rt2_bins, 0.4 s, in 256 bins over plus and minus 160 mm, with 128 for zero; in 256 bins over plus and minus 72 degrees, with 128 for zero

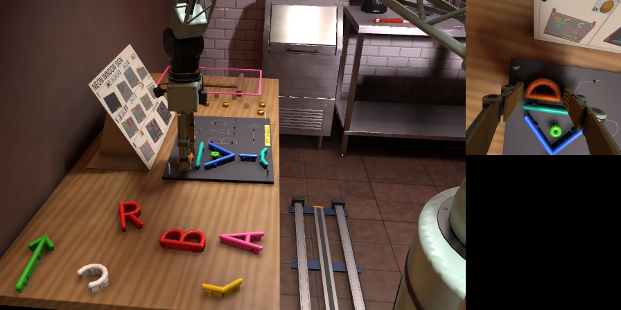R 929 -90 43, 0 0 -100, 77 -64 0, 85. Base. Camera -88 520 694, 70 -53 -48, -60 -80 2

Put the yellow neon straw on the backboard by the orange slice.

0 126 129 145 128 128 128 132 128 128 128
